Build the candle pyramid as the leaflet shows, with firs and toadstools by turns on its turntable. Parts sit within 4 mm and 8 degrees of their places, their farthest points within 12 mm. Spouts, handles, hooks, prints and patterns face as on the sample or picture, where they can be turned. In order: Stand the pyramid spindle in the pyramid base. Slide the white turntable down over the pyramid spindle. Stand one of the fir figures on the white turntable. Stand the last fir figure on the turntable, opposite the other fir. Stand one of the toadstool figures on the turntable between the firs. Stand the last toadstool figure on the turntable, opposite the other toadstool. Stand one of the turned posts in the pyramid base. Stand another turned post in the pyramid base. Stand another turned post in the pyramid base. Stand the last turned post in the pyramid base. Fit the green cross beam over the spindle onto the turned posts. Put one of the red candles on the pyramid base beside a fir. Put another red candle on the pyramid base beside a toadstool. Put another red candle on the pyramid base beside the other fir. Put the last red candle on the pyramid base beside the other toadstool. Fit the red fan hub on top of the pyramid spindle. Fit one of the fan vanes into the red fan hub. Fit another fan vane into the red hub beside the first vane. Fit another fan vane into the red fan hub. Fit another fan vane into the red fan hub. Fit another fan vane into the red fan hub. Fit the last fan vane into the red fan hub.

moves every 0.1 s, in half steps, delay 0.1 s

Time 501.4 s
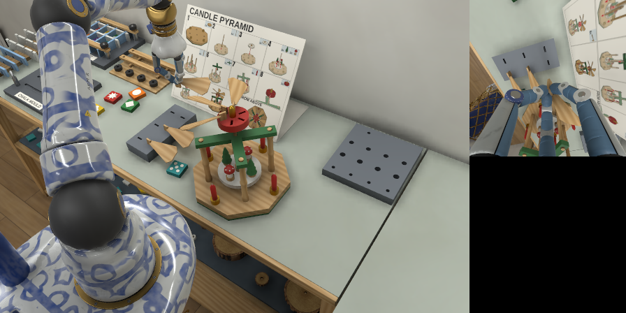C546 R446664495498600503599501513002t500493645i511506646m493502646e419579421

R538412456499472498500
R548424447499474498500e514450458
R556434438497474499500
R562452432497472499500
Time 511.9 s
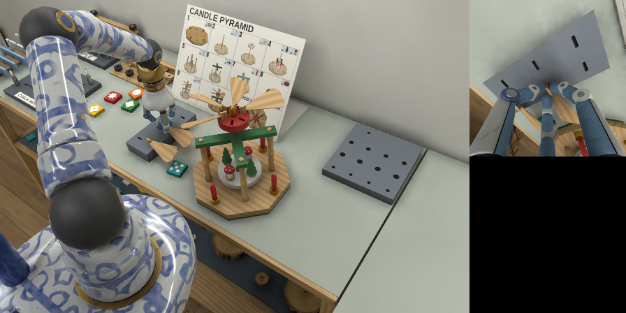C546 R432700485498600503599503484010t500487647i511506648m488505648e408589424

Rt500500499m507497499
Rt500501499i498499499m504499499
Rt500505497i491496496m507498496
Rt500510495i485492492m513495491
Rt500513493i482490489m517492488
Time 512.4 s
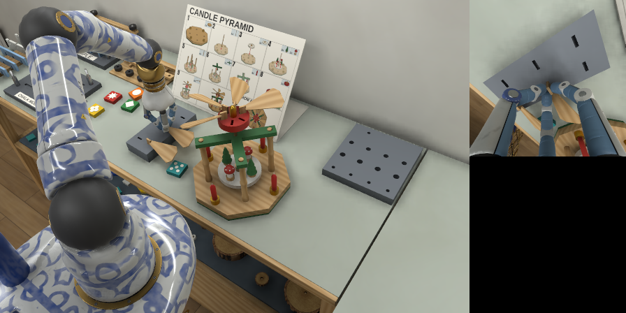C546 R432700485498600503599503484005t500490646i512506647m492502647e408589424

R500498500t500508496i488493493m511496493
R500488500t500507497
R502474499e491488492
R502456499
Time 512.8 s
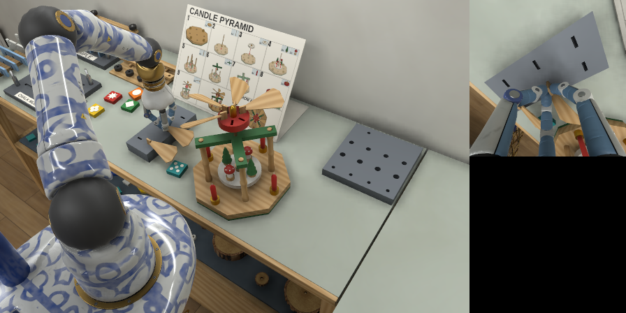C546 R432699485497600503599503484003t500492645i511506646m493501646e408588424

R500440500499498498500
R502420499
R502404499
R505396496t500508496i488492493m512496493
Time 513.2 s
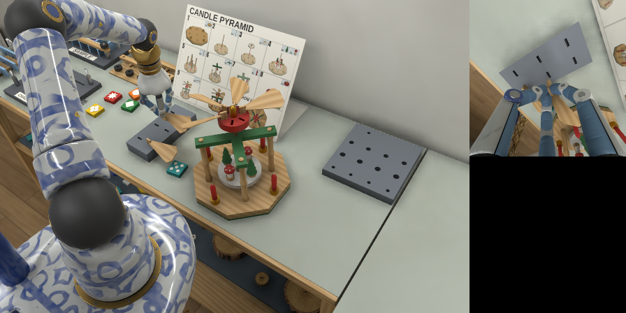C546 R432684485498600503599502485002t500492645i510506646m493501646e407582419

R508394493t500509495i486491492m513495492
R511394490t500510495i484491491m515494491
R517394488497498499500t500511494i484490490m515494490e508460466
R522396483e510464467
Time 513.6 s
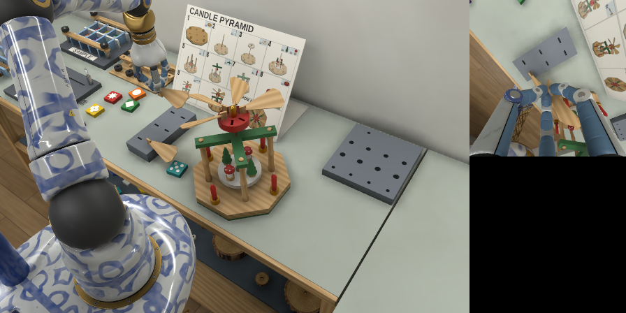C546 R434664484498600503599502485002t500492645i510506646m493501646e408570411

R527398479e514462466
R537404471
R545412463497500499500
R556426453
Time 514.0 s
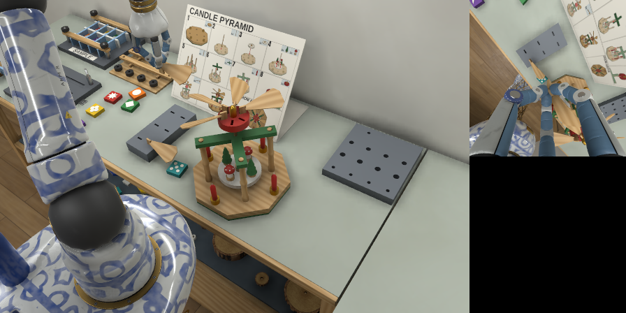C546 R441639477499600503599502485002t500492645i510507646m493501645e411561403

R566442445
R575464440
R578484435497498499500
R580500434
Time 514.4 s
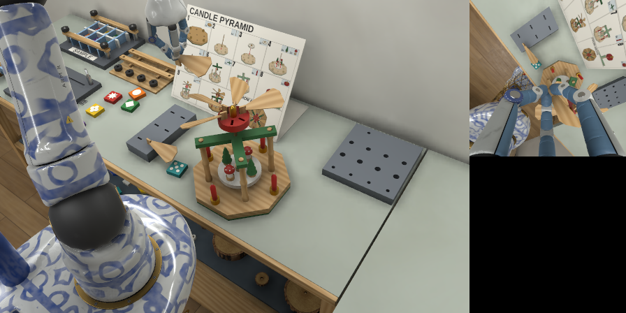C546 R456629465499600502599501485002t500492645i510507646m493501645e418553394

R582510434e524484478
R583514431497500499500
R581516432
R581520432
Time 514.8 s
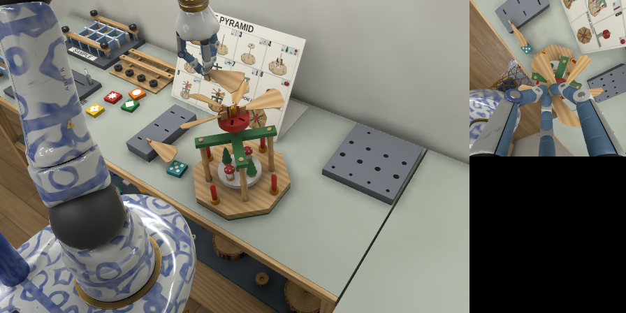C546 R474631450499600501599501486002t500492645i510507646m493501645e424549388

R578526435
R561536449497498499500
R545546463
R525542479
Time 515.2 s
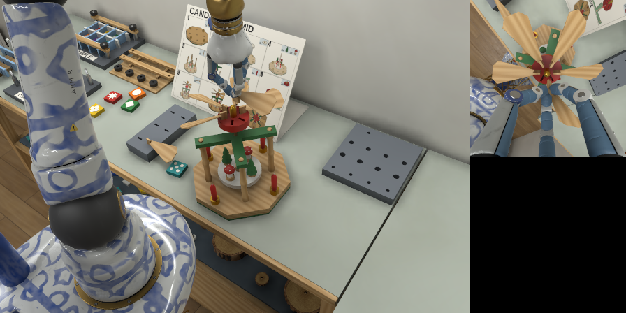C546 R488638437499600501599501487002t500492645i510507646m493501645e431548387

R510532491
R501518497t500508495i487491491m513495492
Rt500506497i489492494m511496494
hold
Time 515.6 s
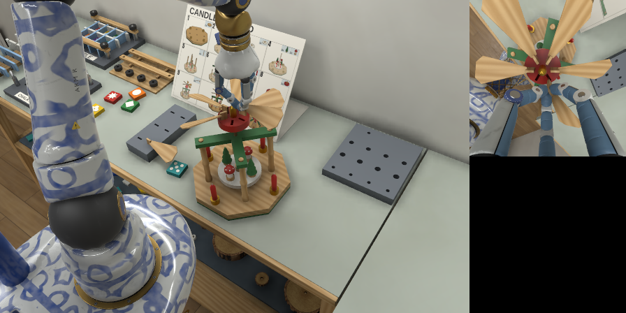C546 R491644435500600500599500487002t500492645i510507646m493501645e432549390

hold
hold
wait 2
R501504502499500503500
R499508503498498507500
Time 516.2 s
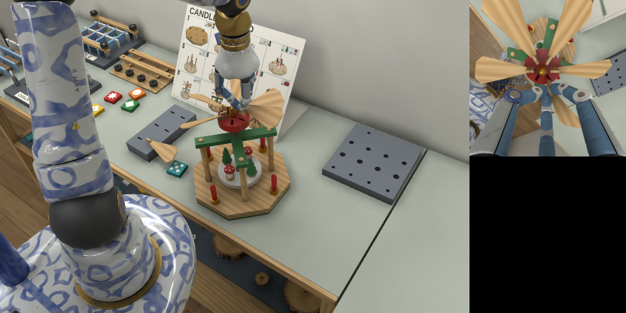C546 R491644435500600500599500487002t500492646i510506647m493501646e432549390

R499512504499498511500
R499514503499498511500
R498516501
R500516500
